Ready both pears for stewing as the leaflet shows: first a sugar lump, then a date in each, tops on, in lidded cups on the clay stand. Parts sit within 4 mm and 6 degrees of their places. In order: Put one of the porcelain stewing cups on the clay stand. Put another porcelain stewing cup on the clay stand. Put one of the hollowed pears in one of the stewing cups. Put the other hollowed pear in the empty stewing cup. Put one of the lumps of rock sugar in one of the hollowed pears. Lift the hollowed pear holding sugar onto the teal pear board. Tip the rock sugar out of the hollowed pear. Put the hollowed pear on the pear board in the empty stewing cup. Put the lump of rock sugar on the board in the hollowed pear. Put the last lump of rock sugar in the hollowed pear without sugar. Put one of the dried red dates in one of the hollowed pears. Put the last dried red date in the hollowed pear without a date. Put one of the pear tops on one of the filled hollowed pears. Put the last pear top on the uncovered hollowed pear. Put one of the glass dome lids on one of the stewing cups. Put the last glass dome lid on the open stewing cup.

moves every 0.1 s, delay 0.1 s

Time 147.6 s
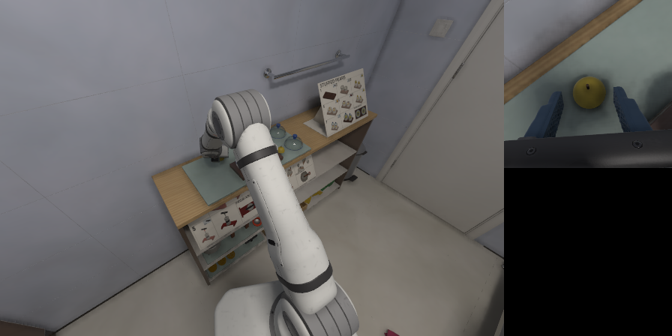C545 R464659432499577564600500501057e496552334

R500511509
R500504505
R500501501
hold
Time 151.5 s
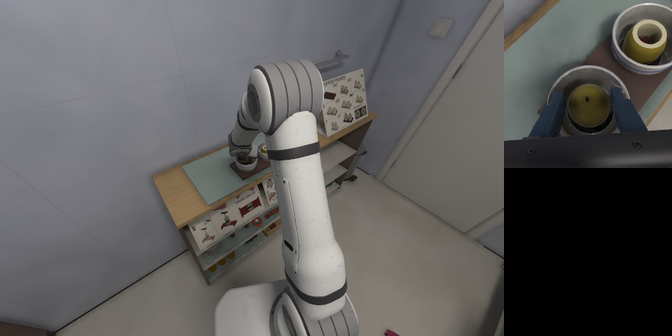C545 R498645418509578562599501485051e514534320

R500487500
R502475502500500500507
R514470509499503500500
R527474517497506501500
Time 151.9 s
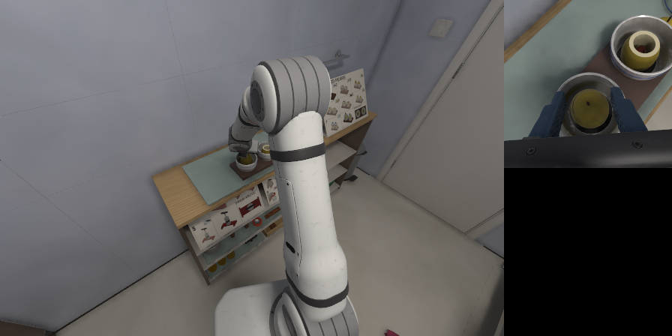C545 R499639419509578562599501485055e515532318

R536483526495509501500
R542491529494512501500
R545498531493514502500
R546501531493515502500
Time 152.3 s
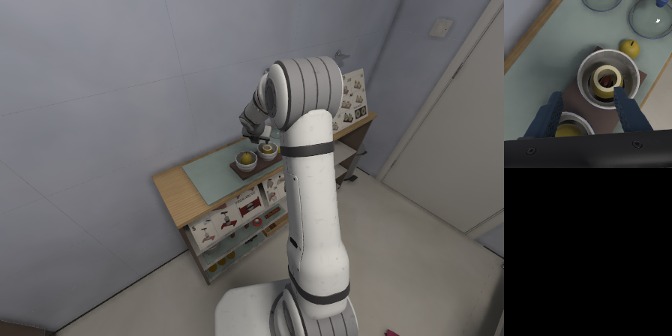C545 R518632431518583552594501467058e522534323

R545507530494515502500
R542516528494514502500
R534529522495513503500
R525538516496512503500
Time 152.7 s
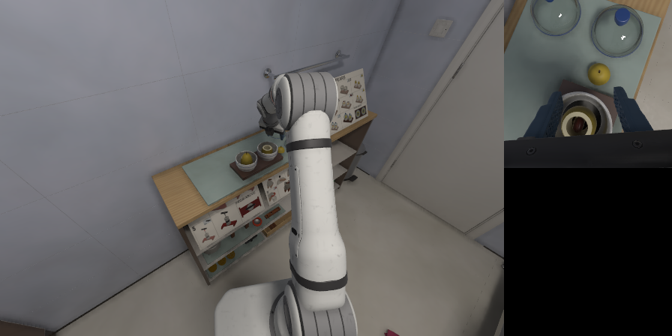C545 R536639443524589540585501448058e527545337

R514536509497508501500
R506527503498505500500
R501513500
R500503500
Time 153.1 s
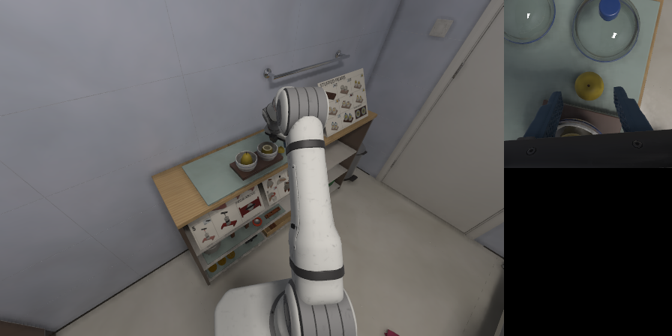C545 R540651445526590534580500440058e529552344

hold
hold
R502507502
R505515505
R507521507
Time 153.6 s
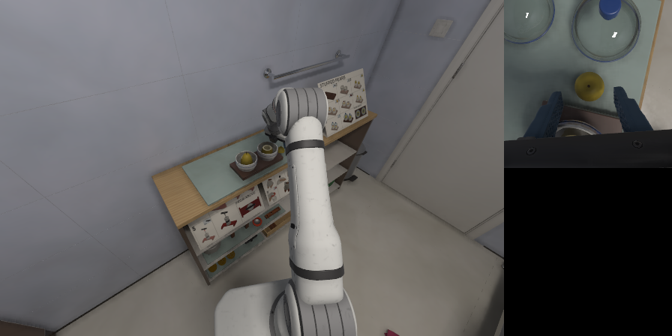C545 R540653446526590535580500440058e529555346

R506521507
R505517506
R504512505
R502507502
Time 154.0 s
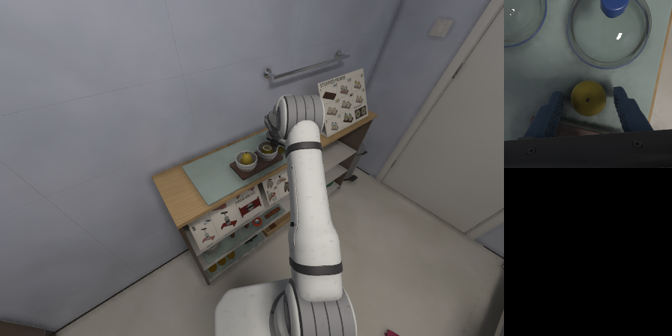C545 R542661448526590534580500440058e530559349

hold
hold
R500500500500500500481
hold
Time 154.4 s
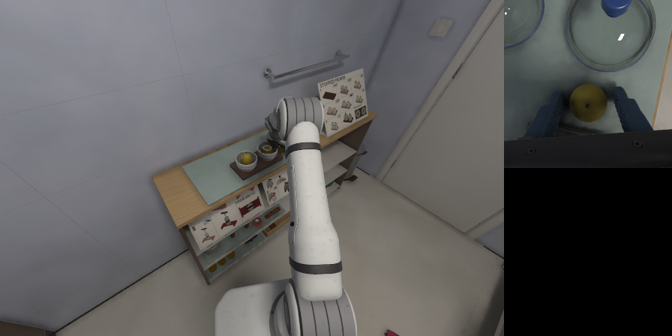C545 R543662449526590534580500440055e530561350

hold
R500499500
hold
hold
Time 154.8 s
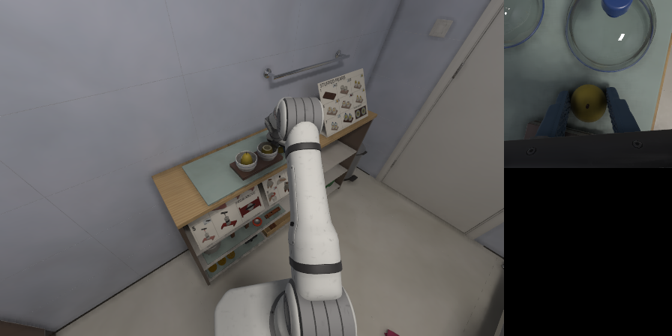C545 R543662449526590534580500440041e530561350

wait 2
R500489500
R500476500500499500500
R500462500500496501500
R498454499500493501500
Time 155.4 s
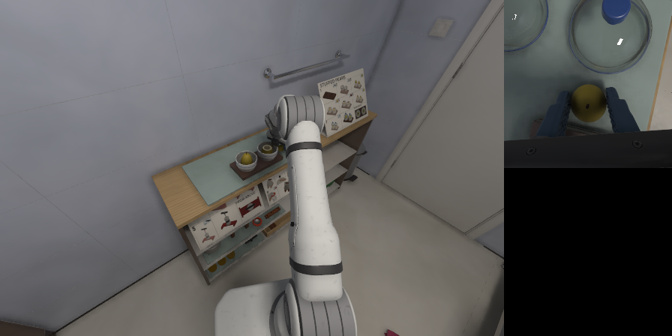C545 R543656449525590535581500442041e530556347

R495450497500491500500
R489454493500489500500
R482469488500489500500
R475487483500490500500
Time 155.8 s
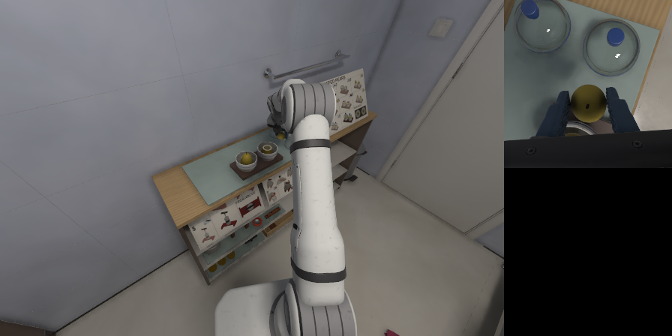C545 R540638448520590538588500452041e531548341

R469507479500491500500
R468519477500491500500
R475519480500493500500
R483513486500496500500
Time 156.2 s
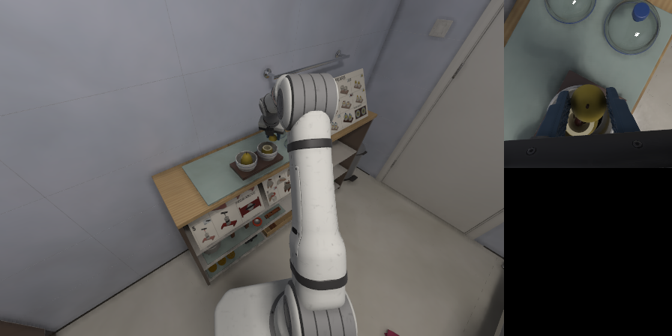C545 R528638439515590540594500465041e527542334

R491507493
hold
hold
hold
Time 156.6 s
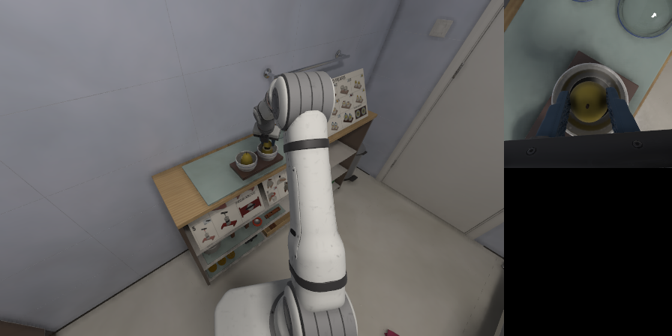C545 R523642436514590541595500469041e525541333

R500499500
R500500500
R500503500
R500507500499500500500
R500509500
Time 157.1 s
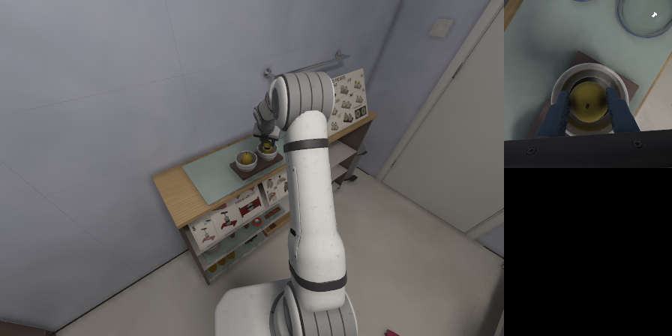C545 R523644436514590540595500469041e525542334

R500508500500500500510
R500505500
hold
hold
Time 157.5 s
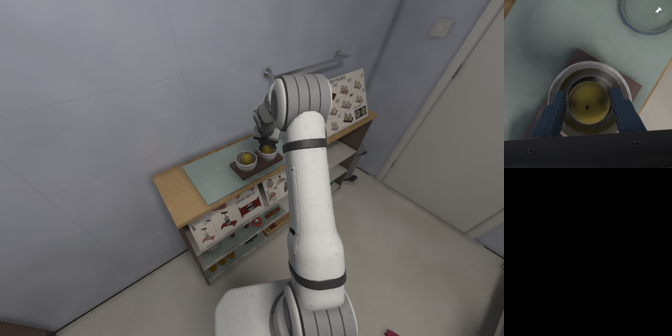C545 R523646436514590540595500469051e524543335

hold
hold
R500488500
R501477500
R507474503504500497500
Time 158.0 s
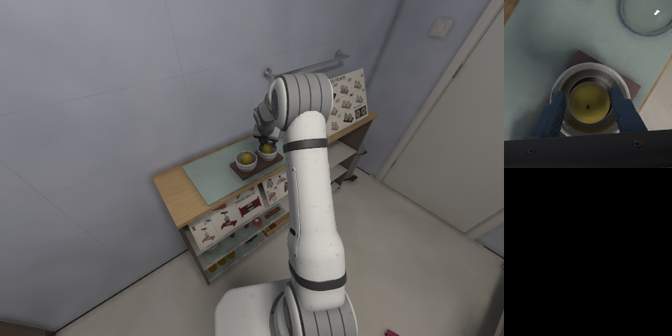C545 R523641436514590541595500469051e525541333

R514480507508500493500
R519487510511499490500
R521492512513498489500
R522496514515495492500
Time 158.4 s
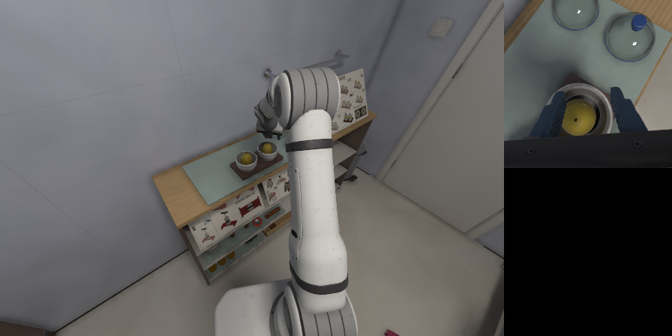C545 R531635440524581554595492469051e526539330

R523499515515491495500
R523502515511486499500
R522504514507483502500
R523505514505483504500
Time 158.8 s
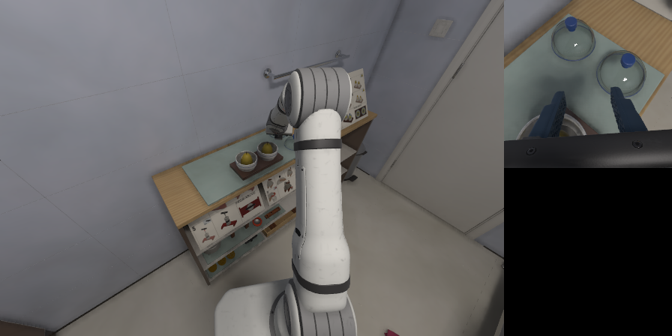C545 R541636446514570570599494486051e532539331

R523505513503483505500
R523505514502482505500
R524505513500482504500
R524505512496485502500
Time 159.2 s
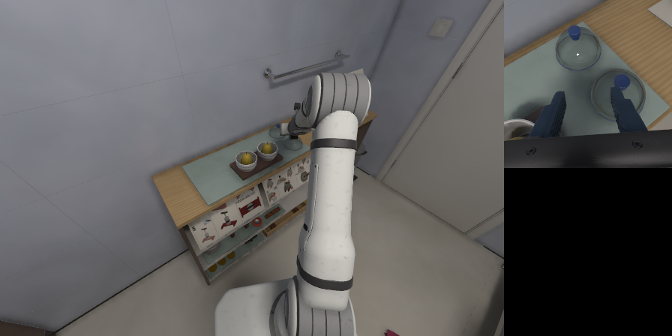C545 R551638452491568573599500512051e544544335

R524506510493488500500
R522507508492492498500
R519506506494497497500
R512503504497499497500
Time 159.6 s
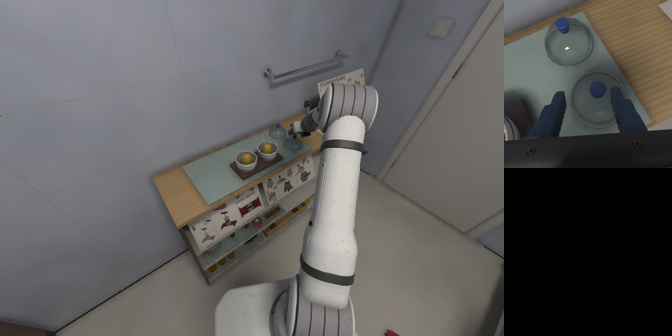C545 R559641455483575564597501524051e550549340

R505500502
hold
hold
R498506503
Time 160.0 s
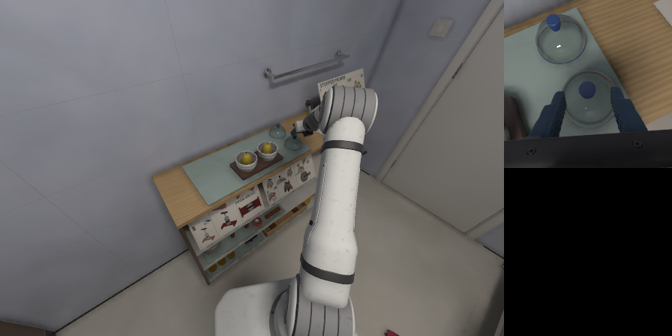C545 R562641456484576563597500525051e551551341

R497512506
R497516509
R497514510
R497512509
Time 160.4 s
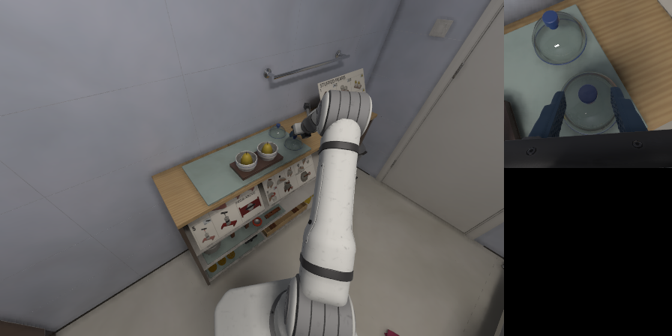C545 R561646459484576563597500524051e551554344

R498509507
R499504504
hold
R500500500
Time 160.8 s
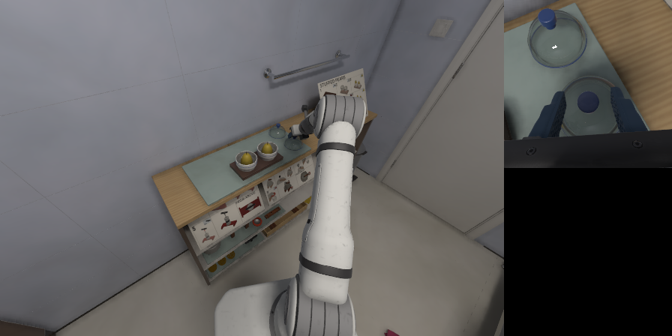C545 R560649462484576563597500525051e551558347

R500500500500500500468
hold
hold
hold
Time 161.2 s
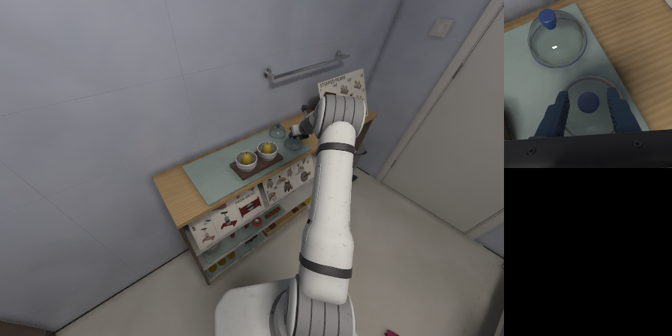C545 R560649462484576563597500525034e551558347

hold
hold
hold
hold
R500487499500500500495
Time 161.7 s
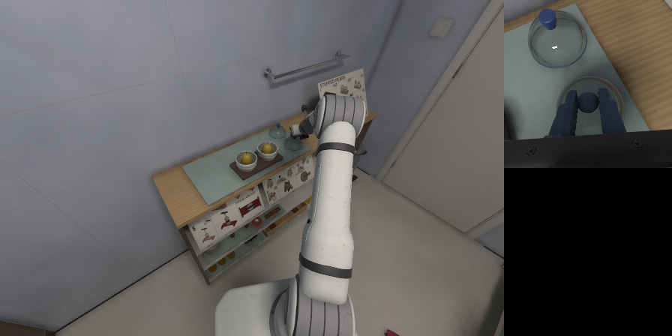C545 R560649462484576563597500525023e551558347

R498473498
R492459494500498500500
R485454489500495500500
R476455483500494500500
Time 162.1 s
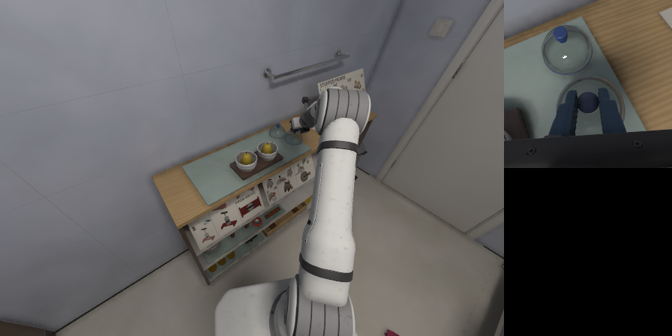C545 R557637460483576563596500527023e550553343

R467462477500494501500
R460471473500493500500
R458478470500492500500
R456484468500492500500
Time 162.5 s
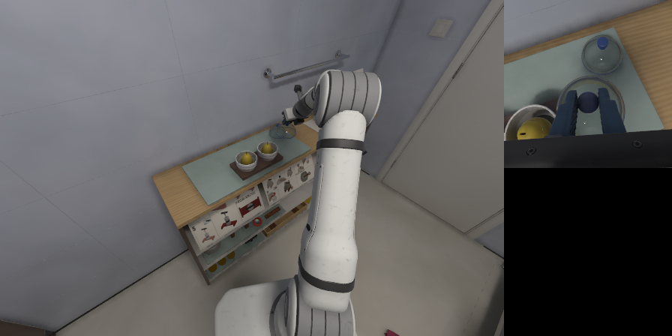C545 R540621448476576561593500537023e542538329

R454488468499492500500
R453492468499491500500
R454494467500491501500
R454494467500492501500
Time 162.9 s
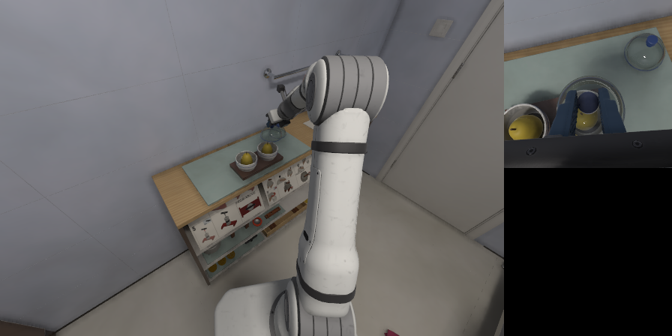C545 R520617434469576557587500548023e535530319

R454495467500493500500
R454500467500494500500
R458506470499495500500
R471512479499496500500
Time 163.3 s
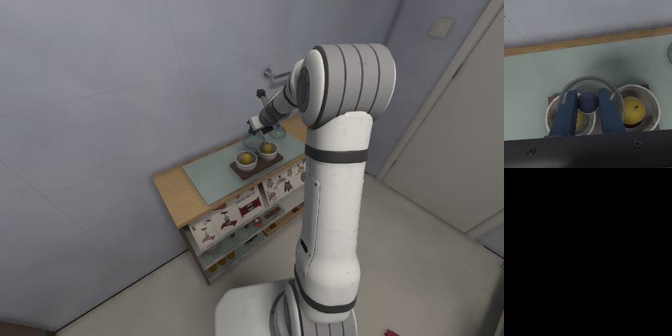C545 R503617422464576554583500555023e530526311

R484516488500497501500
R494511495
hold
hold
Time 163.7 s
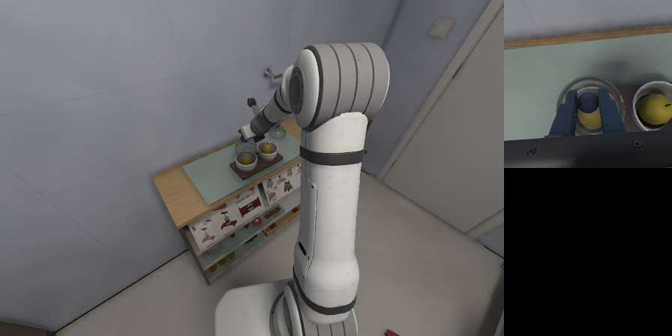C545 R496622417462576553581500558023e528526310

hold
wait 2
R501508501498500502500
R501516501496500504500
R501518502496500505500
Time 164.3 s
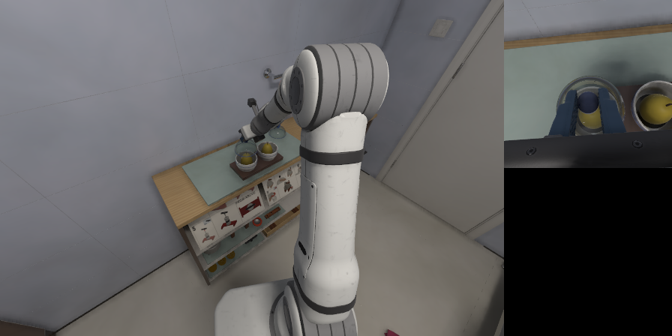C545 R496624418460576551581503558023e528527313

R501515501497500505500
R501513499
R501510500
R502506501
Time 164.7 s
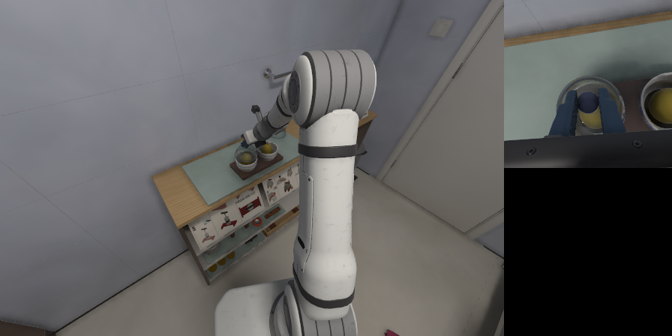C545 R497631418456576548581510558023e528530317

R503502502
R503500501
R501500500
R500501499501500498500
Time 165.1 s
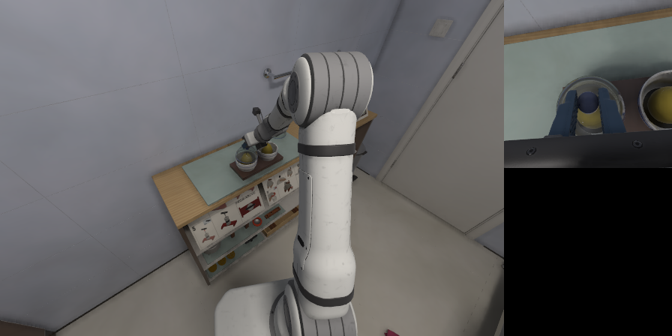C545 R498632419456576548581510558023e529530318

R499502499503500496500
R498503498503500495500
R498502498503500496500
R498502499502500497500
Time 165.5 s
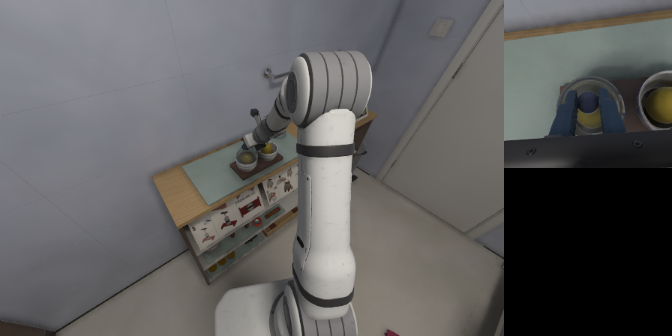C545 R497633418461576551581503558023e528530317

R498502499502500498513
hold
R500500499
hold
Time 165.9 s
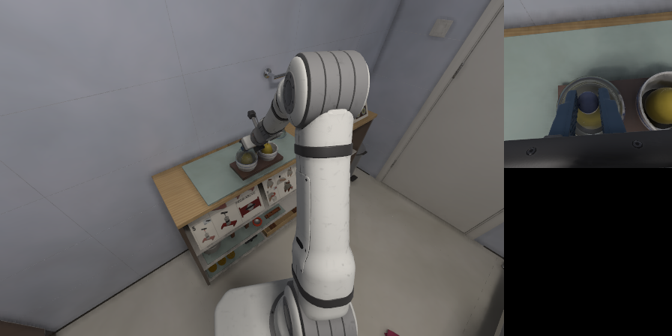C545 R496634418463576553581500558026e527530317

hold
hold
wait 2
R500489500
R501478502500500500514
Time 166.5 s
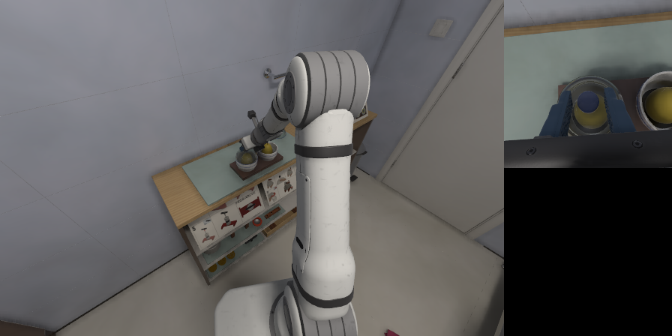C545 R497634418462576553581500558036e527529316

R508476511500501500500
R517482524500502500500
R524495535500503500500
R528504540501504500500
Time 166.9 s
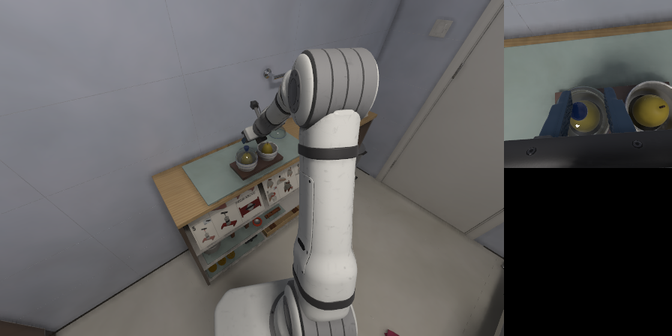C545 R501625425463576554582500557036e529530318

R529510542501505500500
R530512542501506501500
R530513542501506501500
R530513542501506500500
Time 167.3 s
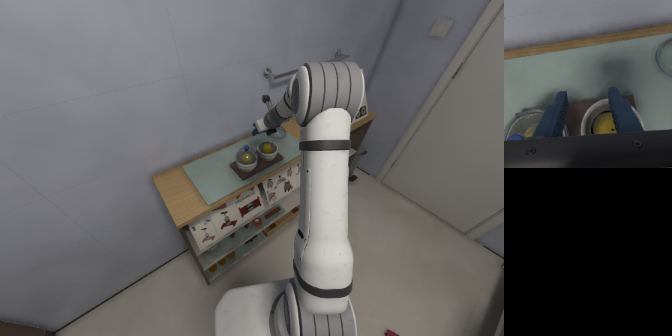C545 R513629440467576556586500551050e533537328

R530512543501507500500
R529512542501507501500
R529512542501506501500
R530512542502506500500
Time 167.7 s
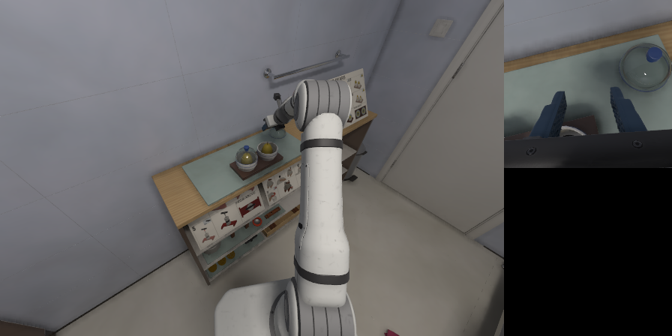C545 R526634459471575559590501543050e537549341

R529512541502505500500
R527511539501504500500
R522509531501503500500
R514506521501502500500
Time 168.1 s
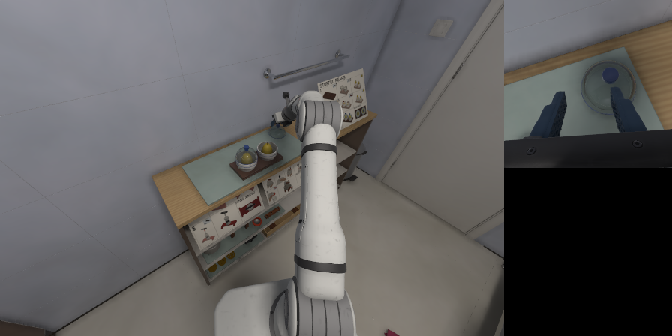C545 R539640476475574562593500536050e543565353

R507501510
R502500503
hold
hold
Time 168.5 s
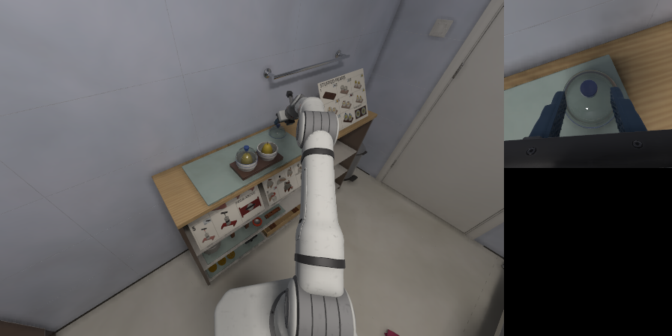C545 R543641482477574563594500535050e544573357

hold
R499505504
R498511507
R497515510
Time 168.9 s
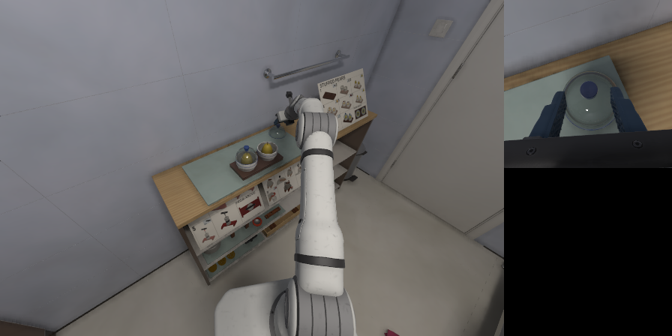C545 R542644484477574563594500535050e544576358

R496514511
R496512510
R497509507
R499504504
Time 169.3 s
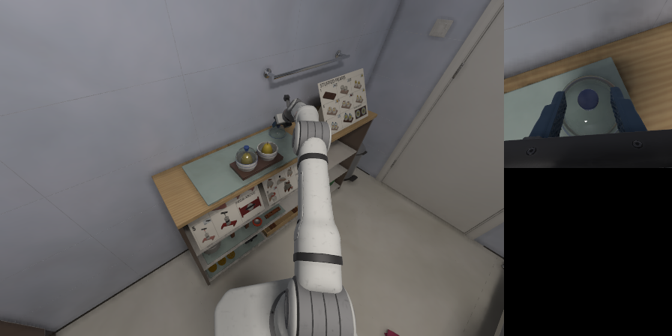C545 R541649487477574563594500535050e544582361

hold
hold
R500500499500500500469
hold
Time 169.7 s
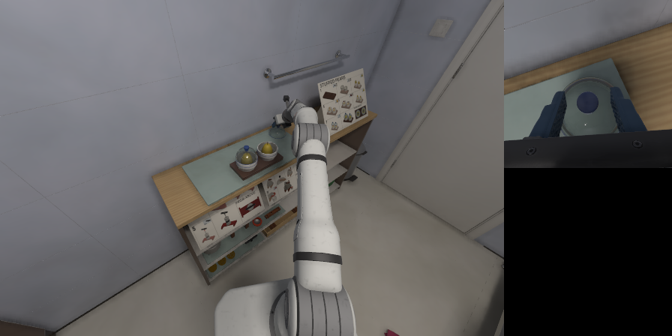C545 R541649488477574563594500535050e544584362

hold
R500499500
hold
hold
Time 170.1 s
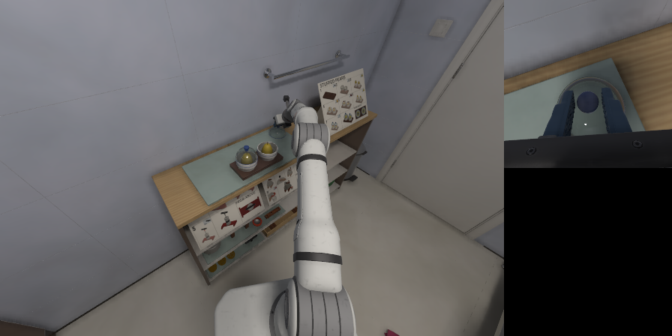C545 R541649488477574563594500535026e544584362

hold
hold
R500500500500500500495
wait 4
R499487499
R498474496
